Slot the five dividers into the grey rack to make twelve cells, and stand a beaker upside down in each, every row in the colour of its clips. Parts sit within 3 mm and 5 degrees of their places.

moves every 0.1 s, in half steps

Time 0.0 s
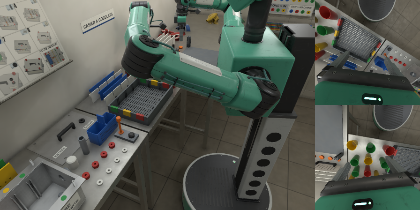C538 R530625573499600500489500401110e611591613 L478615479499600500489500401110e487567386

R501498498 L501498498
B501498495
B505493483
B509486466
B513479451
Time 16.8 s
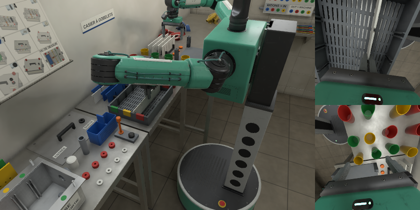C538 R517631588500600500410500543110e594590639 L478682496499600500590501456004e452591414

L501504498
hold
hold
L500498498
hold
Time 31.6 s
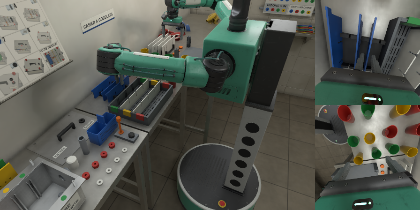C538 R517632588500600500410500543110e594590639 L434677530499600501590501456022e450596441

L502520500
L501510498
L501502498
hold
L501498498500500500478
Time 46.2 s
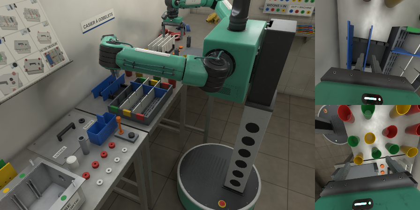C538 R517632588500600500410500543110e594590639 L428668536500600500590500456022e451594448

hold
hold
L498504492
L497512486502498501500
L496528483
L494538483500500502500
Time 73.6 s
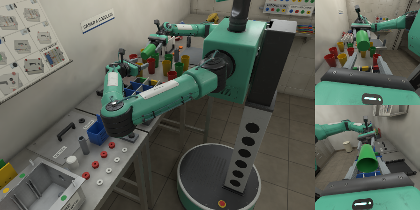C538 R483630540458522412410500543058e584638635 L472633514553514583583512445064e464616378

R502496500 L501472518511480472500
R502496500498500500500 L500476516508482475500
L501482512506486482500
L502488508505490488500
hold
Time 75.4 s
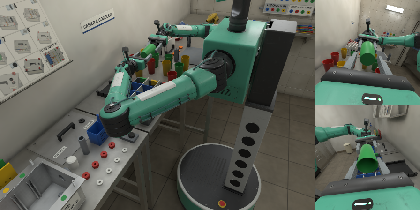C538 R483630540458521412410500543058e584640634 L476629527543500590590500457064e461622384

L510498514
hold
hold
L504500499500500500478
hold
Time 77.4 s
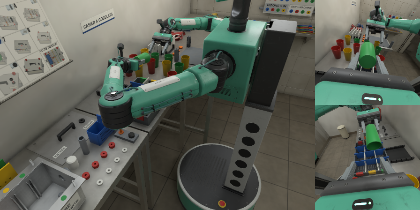C538 R491636544462548421410500543075e588627638 L468633516542526587590500457048e464607378

R525530492537500484500 L474514470465500517500
R527530491535500485500 L474514470465500517500
R527530493535500483500 L472512470465500517500
R525528494537498482500 L471512468465500517500
R525528494537498482500 L473512468465500517500
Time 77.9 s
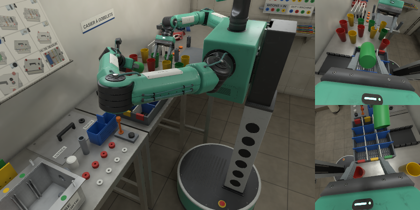C538 R498645542473578444410500543075e579616637 L460637507534561572590500457048e466592378

R527528493535500483500 L473512468465500517500e501450520
R527526493535500485500 L471512468465500515500e500450523
R528526495537500484500 L471510466465502515500e498454525
R528526495537500484500 L473510466465502517500e499456527
R528526495535500483500 L473510466465500517500e496470526
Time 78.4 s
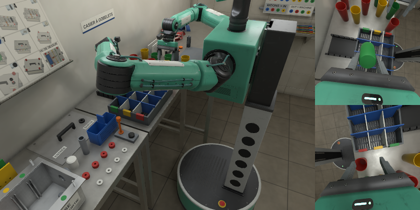C538 R504652541485594470410499543075e565606632 L452640499525583551590500457048e466579383

R528524495535500483500 L471510466467500517500e492484525
R526522495535500483500 L471510466465502517500
R528522495535500483500 L470508464465502517500e492476533
R528522495535500485500 L472506464465500517500e491488529
R526520497533498485500 L470506464465500517500e490490532
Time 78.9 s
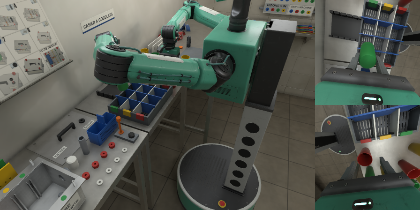C538 R511659539502600505410499543075e549598622 L443643488509598519590500457048e465575389

R522516496529498486500 L473510466467500517500
R516510498520500491500 L478526472472500513500e485504529
R512506499513500495500 L485542481480500509500e481522523
Re491490490 L493542489489500505500
L500530498
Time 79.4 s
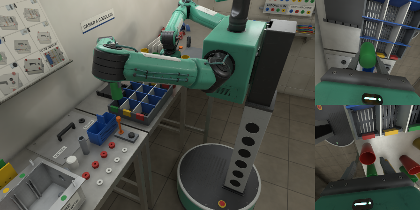C538 R513662539508598519410499543075e540595614 L437652483500600500590499457048e462576395

R504498499500500500500 L504514501
L504504501
hold
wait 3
R502500501
R503500503
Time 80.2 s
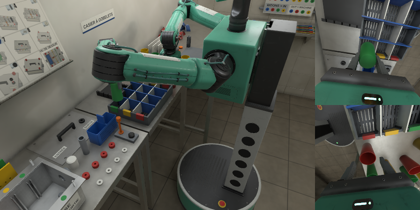C538 R514662539509598519410500543075e540594614 L438653483500600500590500457048e461576396

hold
hold
hold
R503510503 L506506499
R506522509500502500500 L508518498500500502500
R507538513 L506536499
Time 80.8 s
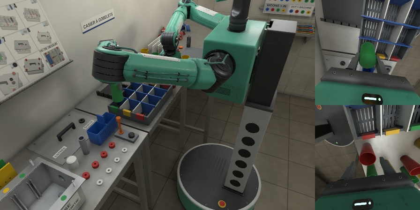C538 R514664540509598519410500543075e541596615 L438655483500600500590500457048e461577395

R507548513 L504550499
R506542509 L502558500e484542508
R506530507 L502558500e483548506
R503516503 L504548499
R502504501 L504534499
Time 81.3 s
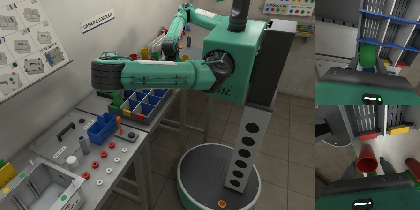C538 R515674542509598519410500544075e541602616 L438669482500600500590500457048e458586396

L502522501
L502514501
hold
hold
hold
R502498500500500500478 L502498500498500500516
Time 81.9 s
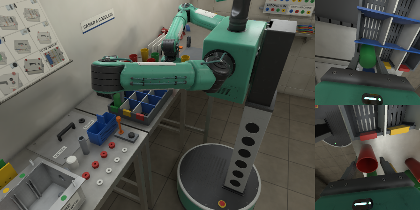C538 R515674542509598519410500544075e541602616 L438674482500600500590500457048e457588397

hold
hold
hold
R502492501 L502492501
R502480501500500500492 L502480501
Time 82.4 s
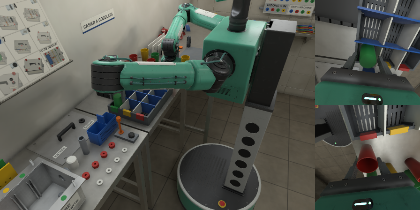C538 R515673542509598519410500544058e541601616 L438673482500600499590500457064e457587397

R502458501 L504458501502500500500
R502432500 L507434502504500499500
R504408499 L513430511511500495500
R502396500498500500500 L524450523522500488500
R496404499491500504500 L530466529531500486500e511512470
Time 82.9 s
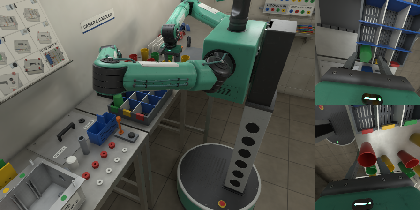C538 R515654542509598518410500544059e544591617 L441660485504600508590500457064e460585392

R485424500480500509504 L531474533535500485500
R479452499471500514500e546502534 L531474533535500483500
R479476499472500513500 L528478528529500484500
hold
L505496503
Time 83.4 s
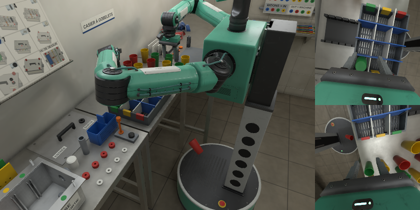C538 R510643541499600499410500543053e553590623 L447655492516593533590500457064e462590384

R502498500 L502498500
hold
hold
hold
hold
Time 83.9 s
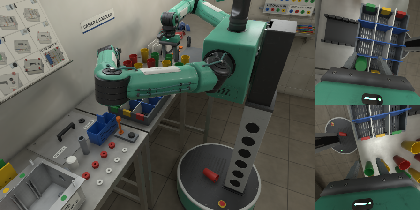C538 R510643541500600500410500543053e553590623 L447655492516593533590500457064e462590384

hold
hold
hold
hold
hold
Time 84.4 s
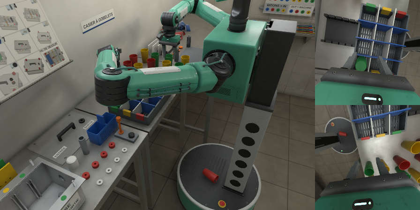C538 R510643541500600500410500543053e553590623 L447655492516593533590500457064e462590384

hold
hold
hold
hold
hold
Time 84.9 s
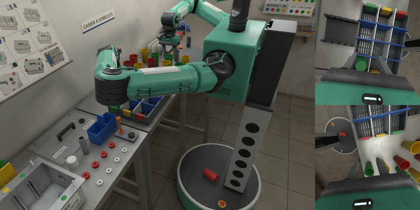C538 R510643541500600500410500543053e553590623 L447655492516593533590500457064e462590384

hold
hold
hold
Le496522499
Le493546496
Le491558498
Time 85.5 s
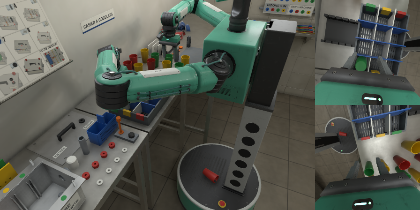C538 R510643541500600500410500543053e553590623 L447655492516593533590500457064e462594384

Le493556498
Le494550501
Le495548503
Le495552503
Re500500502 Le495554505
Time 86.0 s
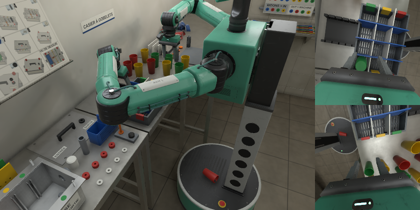C538 R510643541500600500410500543053e553590623 L447655492516593533590500457064e461608383

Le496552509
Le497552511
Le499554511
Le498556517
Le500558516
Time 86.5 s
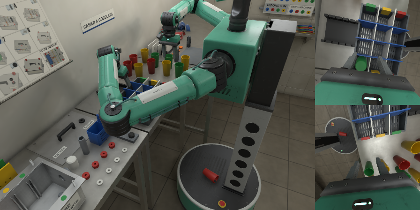C538 R510643541500600500410500543053e553590623 L447655492516593533590500457064e461622385

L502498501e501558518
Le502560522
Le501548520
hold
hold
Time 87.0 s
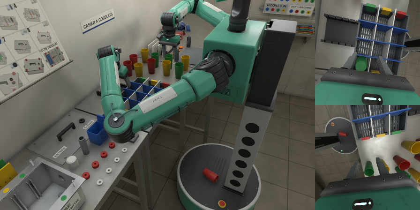C538 R510643541500600500410500543053e553590623 L447655492516593533590500457064e461634389

hold
R502490500500500500522 L505498488500502502506
R502478500 L510496475502502501500
R504456499 L518490450504502499500
R504436499 L525488428504504499500
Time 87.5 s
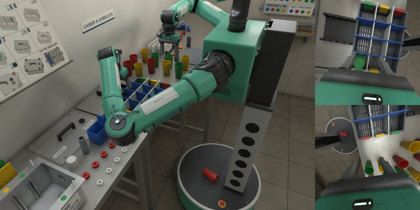C538 R510638541500600499410500543075e554587623 L448654486516592534590501456070e464633382

R504420501 L530486410504506499500
R502410500 L532486401506506499500
R502404501 L532484399506506499500
R502406501e509452487 L532484399506506499500
R502416501 L534484400505508497500
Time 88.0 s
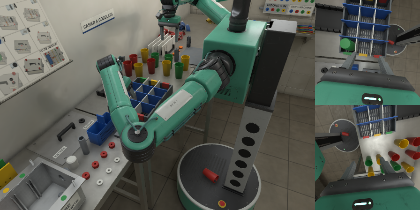C538 R510617541500600500410500543075e556576620 L455651463518591538588502452070e483621356

R502428501 L534484398505506497500
R503450503 L532484399506506499500
R503470503 L532484399504506499500
R502486501 L534486400504508499500
L536492400503508497500e602428472
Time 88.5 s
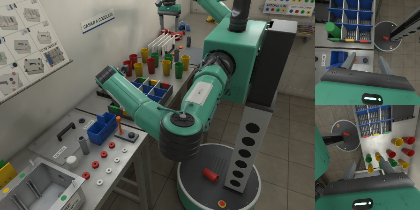C538 R510603541500600499410500543075e557570618 L464647432522588541584504446070e513595339

L543500400503510495500e593444482
L547510403500514492500
L555526409497518488500
L562540418495522487500
L567554433492526484500
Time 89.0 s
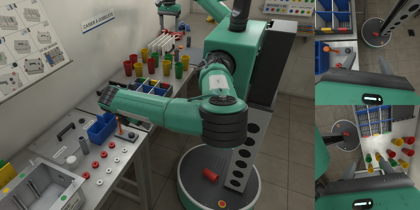C538 R510603541500600500410500543075e557570618 L478653407535586537576497435070e533583336

L569566447487528483500
L570576457485528481500
L571578461485528481500
L571578463485530481500
L570578466485530481500
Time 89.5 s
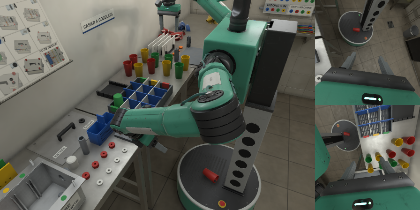C538 R510603541500600500410500543075e557570618 L496673395556581515554477419070e528581338

L568578466485530481500
L567578464485530481500
L567576462485528481500
L565574465485528481500
L563574465485528483500
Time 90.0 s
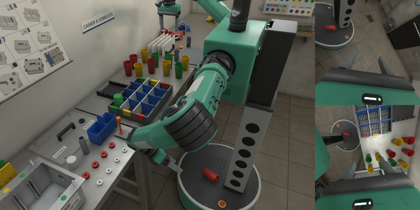C538 R510603541500600500410500543075e557570618 L512692386570571490529460413070e513590340

L561570466487526483500
L553558472488522486500
L540546479491520490500
L527530485494514493500
L518518491497508495500
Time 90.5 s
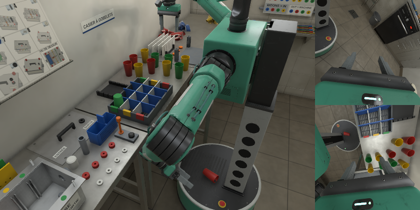C538 R510603541500600500410500543075e557570618 L525709379574559468504449414070e503604342

hold
hold
hold
hold
L502500500
R504504501e502504500 L502504500e502508500
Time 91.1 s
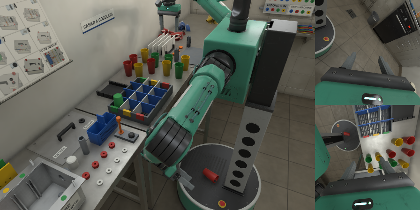C538 R510603541500600500410500543075e557570618 L526711378574557466501448415070e503606342

R504514501e502514500 L502512501e502518500
R502524501e500526500 L502524501e500528500
R502534501e498536500 L502534500e500538500
R502542501e498544500 L502542500e498546500
R502550501e499550502 L502550501e494552501
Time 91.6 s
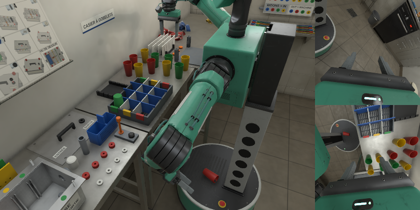C538 R510609541500600500410500543075e557578618 L526717378575557466501448415070e503613342

R504550501e498548500 L502548501e496552501
R504546499e498546500 L500544500e498548500
R504542499e498544500 L502542500e498544500
R502538501e498542500 L504538501e498542500
R502534501e500540500 L502534501e500540500
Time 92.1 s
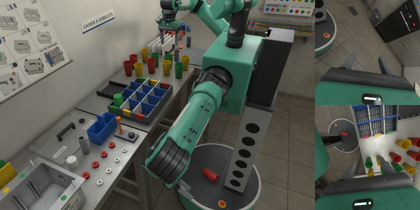C538 R510623541500600500410500543075e557590619 L526731378575557466501448415070e502626343

R504538501e500542500 L502538500e500542500
R504542501e500544500 L502542500e498546500
R502542501e498544500 L500542500e498546500
R502540500e498542500 L502538501e498542500
R502536500e500540498 L502536501e500540500
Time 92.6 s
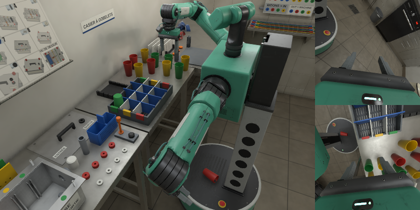C538 R510635541500600500410500543075e557601619 L526742378575557466501448415070e502637343

R504540501e500544500 L502540500e500544500
R504542501e500546500 L502542500e500546500
R502544501e498546500 L502542501e500546500
R502542501e498544500 L502540501e498544500
R502538501e498542500 L500540500e498542500
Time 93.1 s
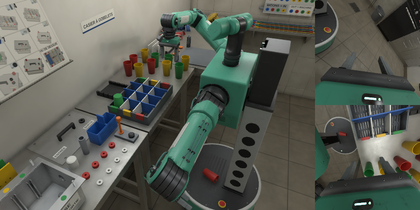C538 R510646541500600500410500543075e557613619 L526754378575557466501448415070e502648343

R502538501e500540500 L502538500e498542500
R502538500e500540500 L502538500e500542500
R504536499e500540498 L502534501e502540500
R504526501e500536498 L500526502e504534499
R502516501e500524498 L502516500e504522499
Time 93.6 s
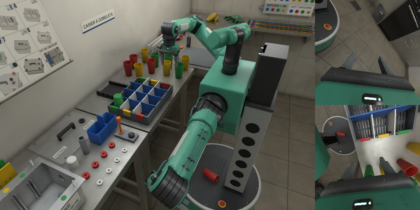C538 R510656541500600500410500543075e557623618 L526763378575557466501448415070e503659342

hold
hold
L501500504
L504504509500502500500
L511510518502504500500
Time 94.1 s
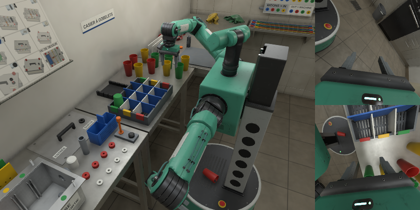C538 R510656541500600500410500543075e557624618 L526765378574557465501448415070e503660342

L520520536506508499500
L526530553510514498500
L532540570512518497500
L539546579513520495500
L542548584515520494500
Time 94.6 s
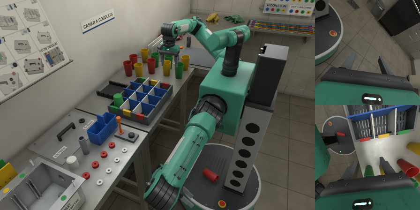C538 R510657541500600500410500543075e557624618 L533774394571558461488455411070e495678348

L541548587515520496500
L541548587515522496500
L543550586515522496500
L543550586515520496500
L541548587515520496500
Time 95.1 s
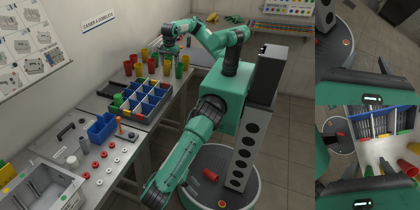C538 R510657541500600500410500543075e557624618 L544787417566561455468469411070e489707363

L539548587515520494500
L541550587515520494500
L541550587515522496500
L541550587515522496500e505578598
L541550587515520496500
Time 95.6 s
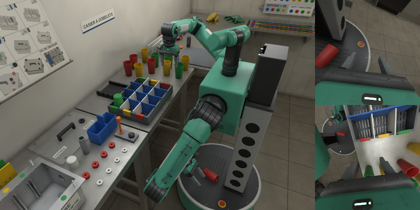C538 R510657541500600500410500543075e557624618 L555801440560564451449483416070e490732387

L539550587515520496500
L541550587515520496500
L538548585515520496500
L534544576514518497500
L529536563512514497500
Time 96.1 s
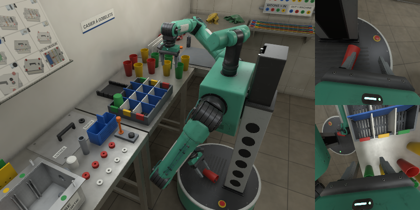C538 R510657541500600500410500543075e557624618 L564813461554567449435495424070e496747413

L519524543508510498500
L513514526506506499500
L507506511
L502502501
hold
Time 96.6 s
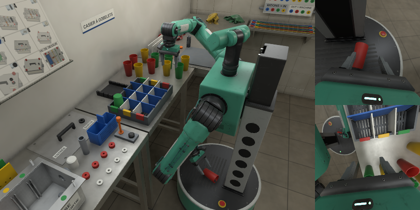C538 R510657541500600499410500543075e557624618 L568818469551569449430500429070e498750421

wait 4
L500500498
hold
hold
L500500500
hold
L500502502
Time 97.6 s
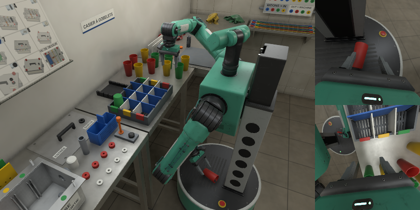C538 R510657542500600499410500543075e557624618 L568818469551569449430500429070e498750420

L503504505497502497500
L505510511492504492500
L509518518486504487500
L510524524483504484500
L512526530481504482500
